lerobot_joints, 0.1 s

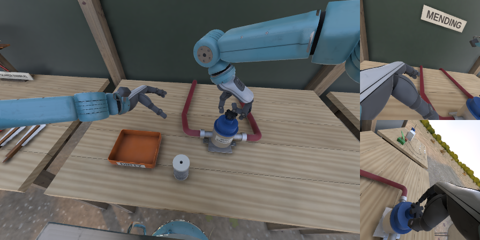R joints 119 7 -119 78 112 -108 172, 485 -132 193, 0 0 -100, -35 -94 0, 33, tips 15 14 124, 15 79 125, 6 44 74. L joints 88 62 -95 126 25 -34 129, 508 109 192, 16 -80 -57, -98 -20 0, 96, tips 15 12 123, 21 -106 124, 4 -106 125. Torso joints 292. Base. Camera 151 9 524, 65 7 -76, 11 -99 0
{"right_j1.pos": 119.1, "right_j2.pos": 6.7, "right_j3.pos": -118.8, "right_j4.pos": 78.0, "right_j5.pos": 112.4, "right_j6.pos": -107.6, "right_j7.pos": 171.6, "right_grip.pos": 34, "right_thumb_x.pos": 14.7, "right_thumb_y.pos": 13.8, "right_thumb_z.pos": 124.1, "right_index_x.pos": 14.8, "right_index_y.pos": 79.3, "right_index_z.pos": 125.4, "right_middle_x.pos": 6.3, "right_middle_y.pos": 43.8, "right_middle_z.pos": 74.2, "left_j1.pos": 87.9, "left_j2.pos": 61.7, "left_j3.pos": -95.5, "left_j4.pos": 126.4, "left_j5.pos": 24.7, "left_j6.pos": -33.8, "left_j7.pos": 129.5, "left_grip.pos": 100, "left_thumb_x.pos": 15.2, "left_thumb_y.pos": 11.9, "left_thumb_z.pos": 123.1, "left_index_x.pos": 21.2, "left_index_y.pos": -105.6, "left_index_z.pos": 124.3, "left_middle_x.pos": 4.1, "left_middle_y.pos": -106.2, "left_middle_z.pos": 125.3, "t1.pos": 292.0, "forward.pos": 0.0, "left.pos": 0.0, "turn_left.pos": 0.0}

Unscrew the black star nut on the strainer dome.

{"right_j1.pos": 123.6, "right_j2.pos": 3.0, "right_j3.pos": -127.6, "right_j4.pos": 74.6, "right_j5.pos": 122.7, "right_j6.pos": -103.3, "right_j7.pos": 172.6, "right_grip.pos": 23, "right_thumb_x.pos": 14.7, "right_thumb_y.pos": 22.8, "right_thumb_z.pos": 124.1, "right_index_x.pos": 14.8, "right_index_y.pos": 70.3, "right_index_z.pos": 125.4, "right_middle_x.pos": 6.3, "right_middle_y.pos": 43.8, "right_middle_z.pos": 74.3, "left_j1.pos": 88.4, "left_j2.pos": 61.9, "left_j3.pos": -95.5, "left_j4.pos": 126.7, "left_j5.pos": 25.1, "left_j6.pos": -33.9, "left_j7.pos": 129.3, "left_grip.pos": 100, "left_thumb_x.pos": 15.1, "left_thumb_y.pos": 11.9, "left_thumb_z.pos": 123.1, "left_index_x.pos": 21.2, "left_index_y.pos": -105.6, "left_index_z.pos": 124.3, "left_middle_x.pos": 4.1, "left_middle_y.pos": -106.1, "left_middle_z.pos": 125.3, "t1.pos": 290.0, "forward.pos": -0.1, "left.pos": 0.1, "turn_left.pos": 0.0}
